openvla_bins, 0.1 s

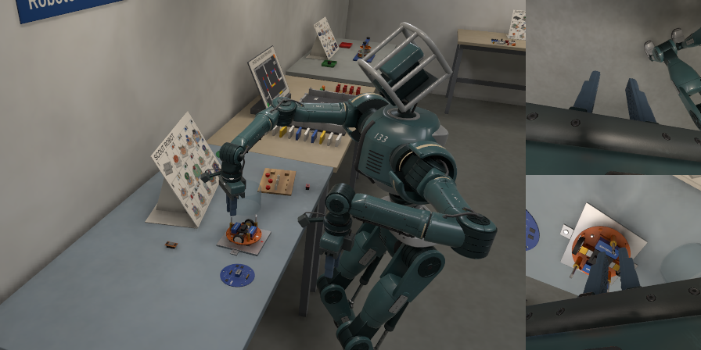R -104 116 1591, -3 88 48, -43 -44 78, 16. L 179 240 1245, -3 88 48, 44 -42 79, 37. Base. Camera 1819, 4 -88 -48

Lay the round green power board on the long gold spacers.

129 121 124 128 128 128 38 128 128 128 128 128 128 86 128 128 128
